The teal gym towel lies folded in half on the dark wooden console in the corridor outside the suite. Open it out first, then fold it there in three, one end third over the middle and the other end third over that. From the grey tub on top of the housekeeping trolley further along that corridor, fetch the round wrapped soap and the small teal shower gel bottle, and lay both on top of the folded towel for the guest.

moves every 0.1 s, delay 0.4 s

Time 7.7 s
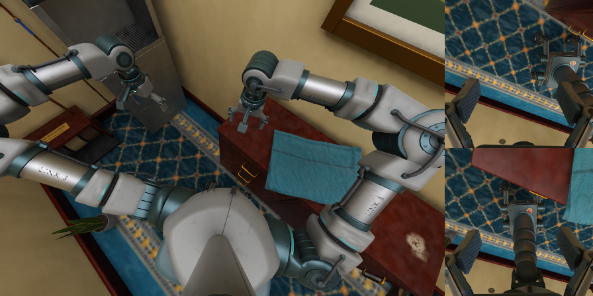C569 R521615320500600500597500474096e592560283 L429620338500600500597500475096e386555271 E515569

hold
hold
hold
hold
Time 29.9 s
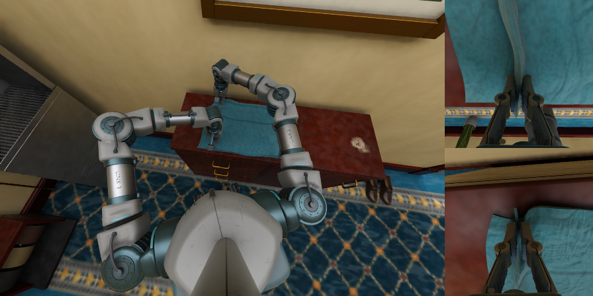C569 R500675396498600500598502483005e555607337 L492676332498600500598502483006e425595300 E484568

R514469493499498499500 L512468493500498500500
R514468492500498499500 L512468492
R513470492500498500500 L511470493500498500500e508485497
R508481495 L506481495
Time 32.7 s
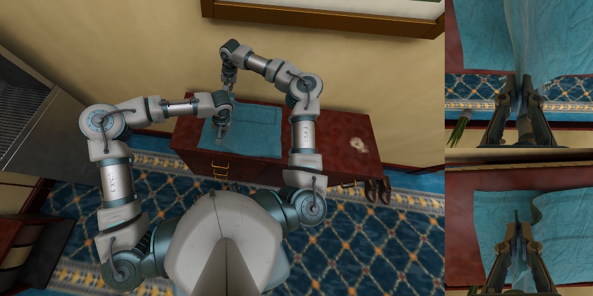C569 R511651391500600500599500486005e570592335 L502651328501600500599500486006e431583297 E484568

L502499499 B478457500
B476453501
B474449501
B472445500
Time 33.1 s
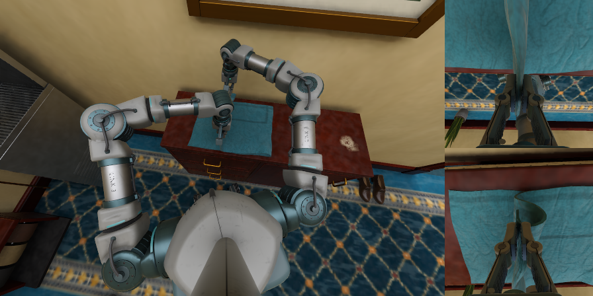C568 R511651392500600500599500486005e568592336 L503651329500600500599500486006e429583298 E484568

B471442500
B470439501
B469437501
B469437500
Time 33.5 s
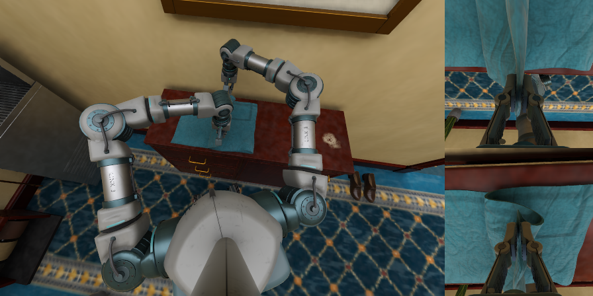C568 R511651392500600500599500486005e566592336 L502651328500600500599500486006e427583298 E484568

B469437500
B469437501
B469438501
B470440500
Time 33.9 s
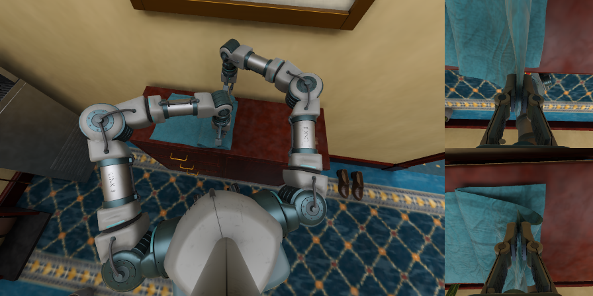C568 R510651392500600500599500486005e564592336 L501651328500600500599500486006e426583298 E484568

B471443500
B473445501
B474449501
B476453500
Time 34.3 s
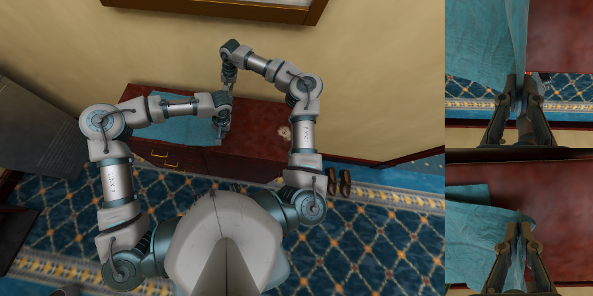C569 R510651392500600500599500486005e564592336 L501651328500600500599500486006e425583298 E484568

B479458500
B482462500
B484468500
B487474500
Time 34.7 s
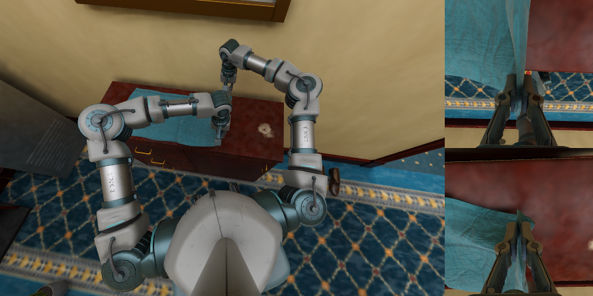C569 R509652391500600500599500486005e566592335 L500651328500600500599500486006e427583297 E484568

B490480500
B493486500
B496492500
hold
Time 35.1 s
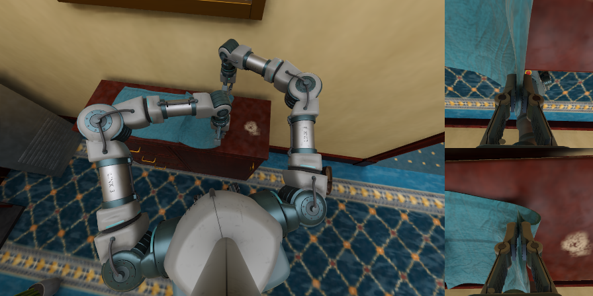C569 R508652391500600500599501486005e563592335 L499651328500600500599500486006e424583297 E484568

hold
hold
hold
hold
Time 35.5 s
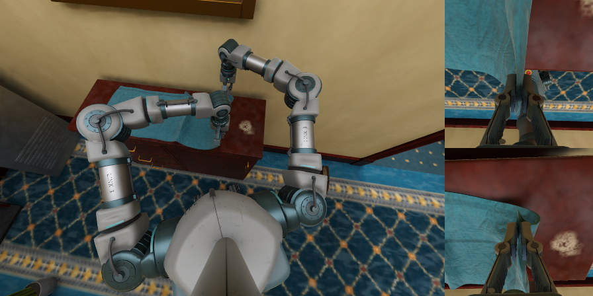C569 R508651391500600500599500486005e564592335 L499651328500600500599500486006e425583297 E484568

hold
hold
hold
hold
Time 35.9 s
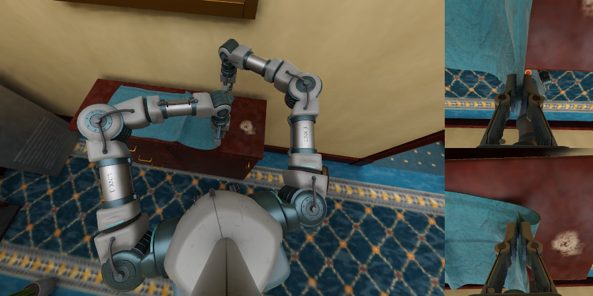C569 R510651391500600500599500486005e567592335 L500651328500600500599500486006e428583297 E484568

hold
R513509500 L508513501
R526520502 L518527503
R532525503 L522533504500501500500
R530523502500501500500 L521531504
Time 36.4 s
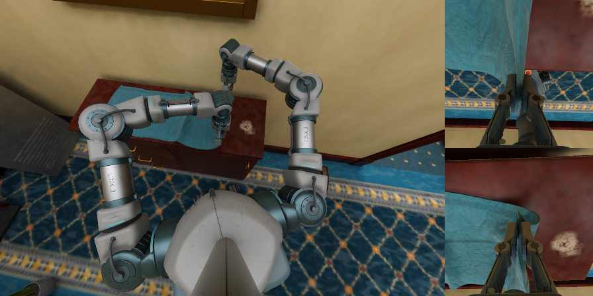C569 R510651391500600500599500486005e567592335 L501651328500600500599500486006e428583297 E484568

R524522500 L518527501
R518520498 L514523498e516513504
R514518497 L512521497
R512516496 L511517497
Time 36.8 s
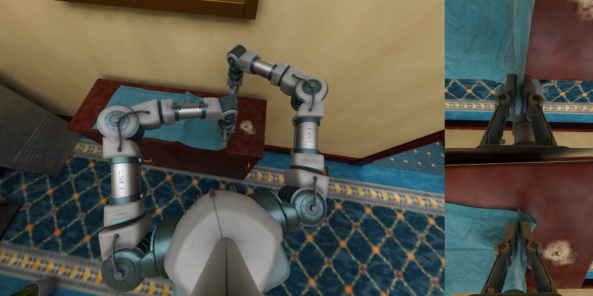C569 R519659393500600500599500486005e575596335 L507661330499600500599500486006e436589301 E484568

R506509497 L506510498
R502503498
hold
hold
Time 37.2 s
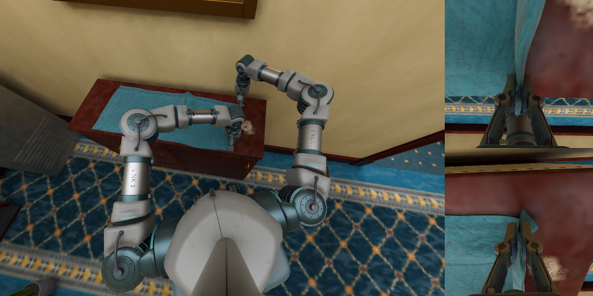C569 R528669393500600500599500485005e581600334 L514673330499600500599501485006e443595303 E484568

hold
hold
hold
R502499502 L500499501
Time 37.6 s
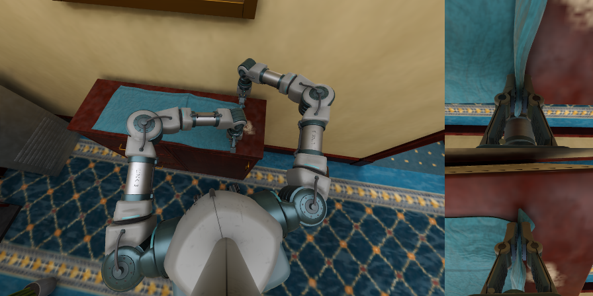C569 R530672393500600500599500485005e582602334 L516676330500600500599500485006e444597303 E484568

R505500506 L502499504
R507501507 L502499505
R507500506 L502498505
R504499503
hold
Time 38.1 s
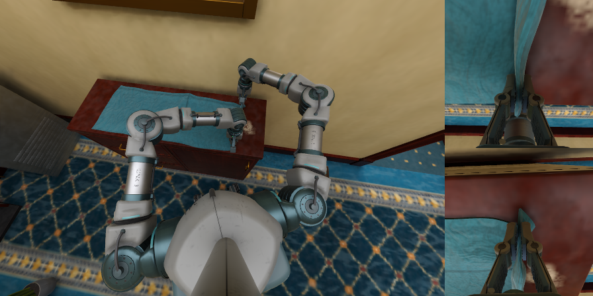C569 R531672394500600500599500485005e582602334 L516676331500600500599500485006e445597303 E484568

hold
hold
R500497499499500496540 L503499498499500496540
R501497499499500492540 L507498498499500492540
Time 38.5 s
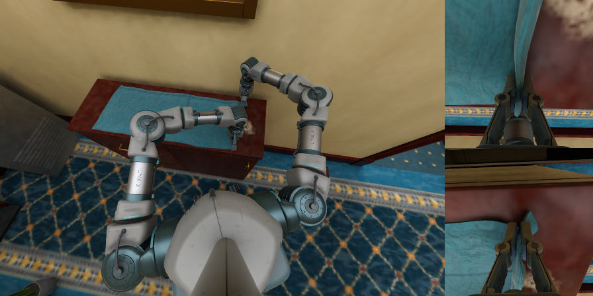C569 R533673396500600500599500485005e582603334 L517676333500600500599500485006e446598303 E484568

R500497499499500491540 L508497498499500491540
R500496498499500491540 L507497498499500491540
R500496498499500494539 L504497498499500494529
L501498498
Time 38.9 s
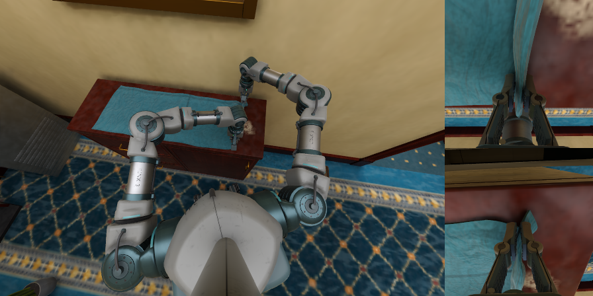C569 R533673396504600499599496485009e580603334 L518676333504600499599496485015e445599303 E484568

hold
hold
hold
hold
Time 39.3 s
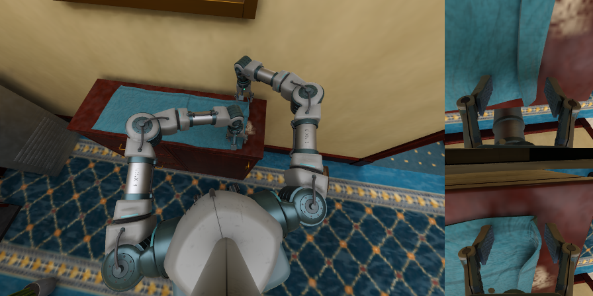C569 R534672396514599498598486485071e575602335 L521675332514599498598486485070e442602303 E484568

hold
hold
R503503494 L504500498
R508508489 L509502497
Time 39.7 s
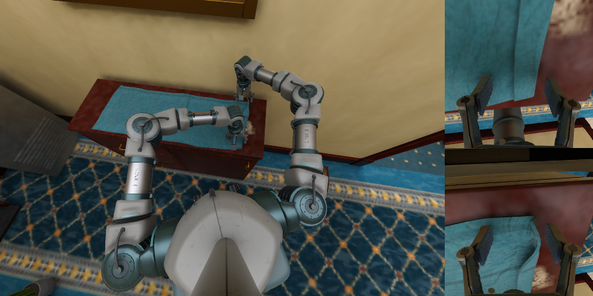C569 R534672396514599498598486485071e575602335 L521675332514599498598486485070e442602303 E484568

R512508488e512500497 L512502496
R514505490 L515501496
R517501493 L518499496
R521497494 L521496495
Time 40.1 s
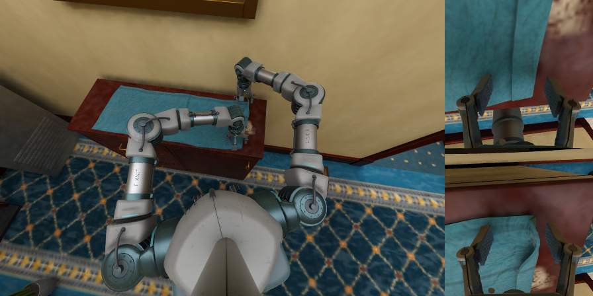C569 R535674395514599498598486485071e576602335 L523676332514599498598486485070e443602304 E484568

R524491495 L522492494e524498499
R523487495 L522487494
R519481495 L519481496
R512476496500500501500 L513477496500500500500
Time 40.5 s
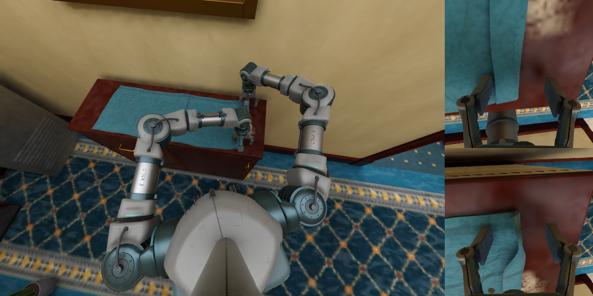C569 R542676392514599498598486485071e583601333 L530677331514599498598486485070e449604304 E484568

R493476499500500503500 L495476494501500503500
R474477503501500506500 L477477493502500506500
R461479505502500508500 L466479493501500508500
R460483505501500508500 L464482493501500509500e488479497
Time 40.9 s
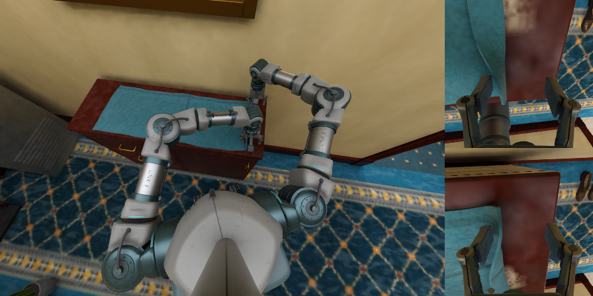C569 R551668390513599498598487485071e593598329 L539669329513599498598487485070e458600303 E484568

R475490502501500506500 L477489494501500506500e495487498
R492495499
hold
R501499500500500500500 L500499500
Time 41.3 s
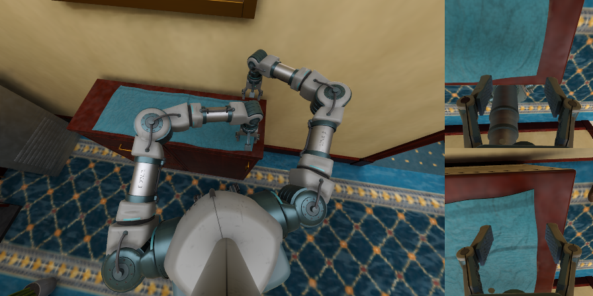C569 R539661392504600500599496485071e589596330 L529661327504600500599496485070e453593302 E484568

R500499499
hold
hold
hold
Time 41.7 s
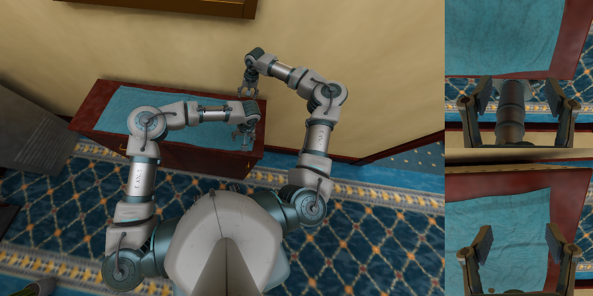C569 R536660393500600500599500485071e587596331 L526660326500600500599500485070e451590302 E484568

R499497499
L499498499
hold
hold
hold
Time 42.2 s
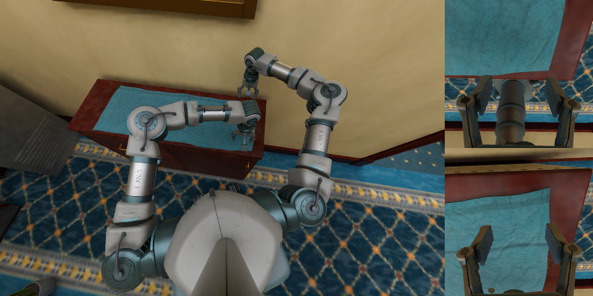C569 R536660393500600500599500485071e587596331 L526660326500600500599500485070e451590302 E484568

R506515496 L507516503
R511532493500499500500 L515533507500499500500
R512536493 L517537506
R509530495500499500500e503511500 L513531505
R505523496e500511501 L506524501
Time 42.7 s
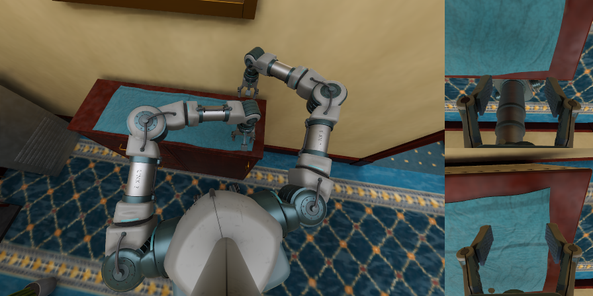C569 R535660393500600500599500485071e586596331 L526660326500600500599500485070e451590302 E484568

R500516497e498509501 L501518499
R499509498 L499510498
L499502499
R500503498500500500497
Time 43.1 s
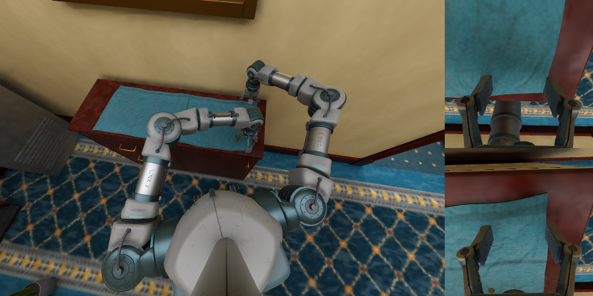C569 R540675391500600500599500486071e590602331 L532675330500600499599500486070e459600303 E484568

hold
hold
R500503498499500500496
R500503498499500499509
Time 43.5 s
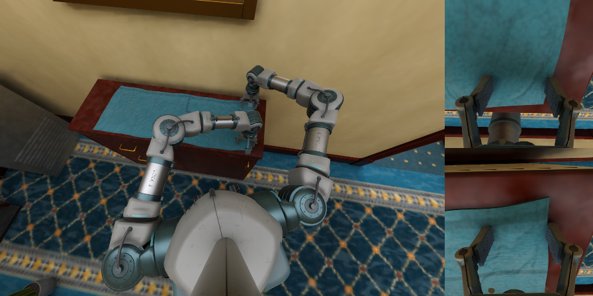C568 R541679391500600500599500487072e590604332 L532680331500600500599500486071e460603304 E484568

hold
hold
R495501499500500500490 L495501500500499500490
R491498500500500500490 L491500500500499500490
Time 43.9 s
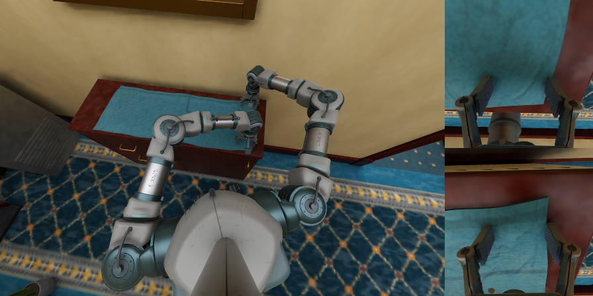C568 R541679392499600501599501486069e591604332 L532680331500600500599500486071e460603304 E484568

R490497500500499500490 L490499500500500500490
R493498500500500500490 L492499500500500500490
R495499499500500500490 L495499500500500500490
R498500499500500500490 L497501499500500500490
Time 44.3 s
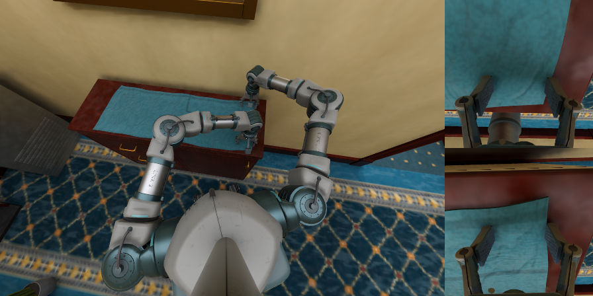C568 R539679392500600501599500486068e589604332 L531680331500600500599500487067e458603304 E484568

R499500499500500500490 L498502499500500500490
hold
R500502499499500500497 L500503499499500501496
hold
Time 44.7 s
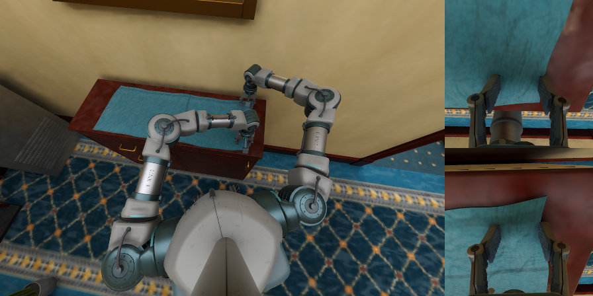C568 R537678392500600500599500487052e588603333 L529679331500600500599500487053e457602304 E484568

hold
hold
R495501500500500500490 L494502499500500499490e495498500
R489500501500500500490 L489501500500500499490e491498501
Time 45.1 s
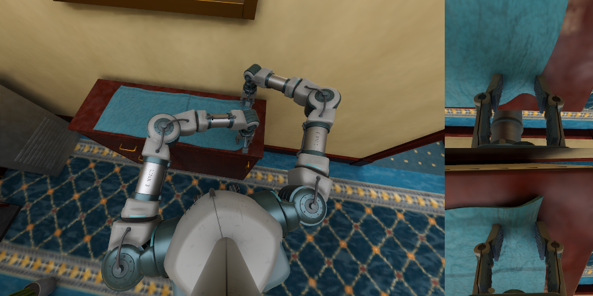C568 R537677392500600500599500487042e588603333 L529678331500600500599500487043e457602304 E484568

R489500500500500499490 L489501500500500500490
R492499500500500499490 L490500500500500500490
R494497500500500500490 L493497500500500500490
R496493500500500500490 L496494499499501501490
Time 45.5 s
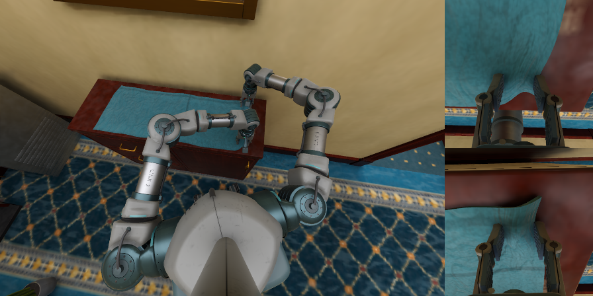C568 R536677392499600500599501487035e587604333 L528678332500600500599500487036e456601304 E484568

R497487500500500500491 L496488499499501501490
R496480499500500500493 L495481499500500500492
R494474498 L493475498500500500493
R493471497 L492471497
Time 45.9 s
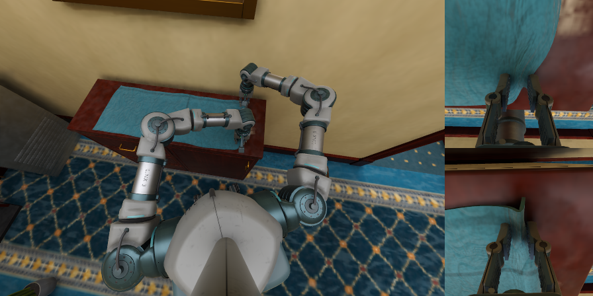C568 R533676392500600500599500487018e584603334 L525677332501600501599499487024e453600304 E484568

R493469497501501500500 L492468497500501500500e493484497
R493468497 L491466497e492482496
R492467497500501500500 L491466497500501500500e493484496
R493469497 L491468497e493486496
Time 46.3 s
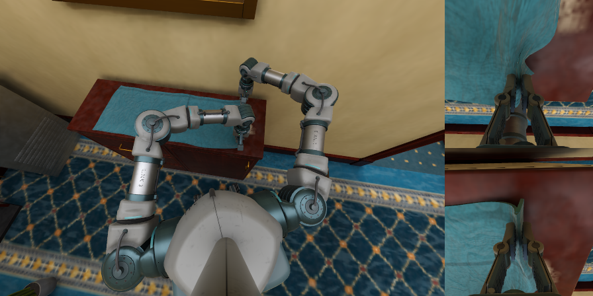C569 R531669392500600500599500487007e584600333 L523670331500600500599500487006e450596303 E484568

R495480497 L494480498
hold
hold
L500499499
